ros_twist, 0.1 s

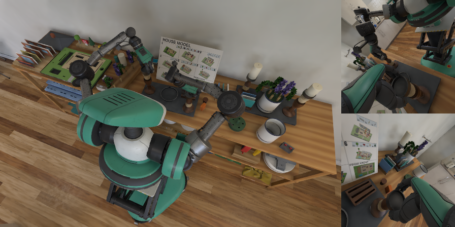R 474 -132 969, 0 0 -100, 41 -91 0, 54, tips 15 11 125, 24 79 125, 6 80 125, -10 43 56, -22 41 51. L 521 172 1019, 1 -1 -100, 43 90 -1, 54, tips 15 -10 124, 24 -80 126, 6 -79 126, -10 -42 56, -22 -42 51. Base. Camera -127 -265 1815, 45 20 -87, 37 -93 -2

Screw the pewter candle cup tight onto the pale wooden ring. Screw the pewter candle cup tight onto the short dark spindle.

right_twist: {linear: {x: 0.003, y: 0.000, z: -0.001}, angular: {x: 0.00, y: 0.01, z: 1.80}}
right_gripper: {position: 0.054}
right_thumb: {thumb_x: 0.001, thumb_y: -0.031, thumb_z: 0.000}
right_index: {index_x: 0.000, index_y: 0.020, index_z: 0.000}
right_middle: {middle_x: 0.002, middle_y: 0.020, middle_z: 0.001}
right_ring: {ring_x: 0.000, ring_y: 0.000, ring_z: 0.000}
right_little: {little_x: 0.000, little_y: 0.000, little_z: 0.000}
left_twist: {linear: {x: 0.005, y: 0.004, z: 0.000}, angular: {x: 0.00, y: 0.01, z: 1.80}}
left_gripper: {position: 0.055}
left_thumb: {thumb_x: -0.005, thumb_y: 0.027, thumb_z: 0.001}
left_index: {index_x: 0.005, index_y: -0.025, index_z: 0.000}
left_middle: {middle_x: 0.000, middle_y: -0.025, middle_z: 0.005}
left_ring: {ring_x: 0.000, ring_y: 0.000, ring_z: 0.000}
left_little: {little_x: 0.000, little_y: 0.000, little_z: 0.000}
cmd_vel: {linear: {x: 0.000, y: 0.000}, angular: {z: 0.00}}
